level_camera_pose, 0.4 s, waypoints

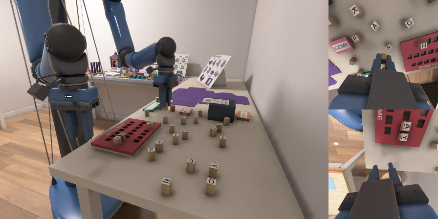R -213 207 398, 0 100 0, 100 0 -8, 30. L 7 208 686, 0 100 1, -76 0 -65, 17. Base. Camera 289, 1 32 95, 100 -2 0
R447552349500600500600500492030 L502552421500600501424500435017 B500500500

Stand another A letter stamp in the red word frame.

R441552345500600500600500501030 L496552409500600500489500401000
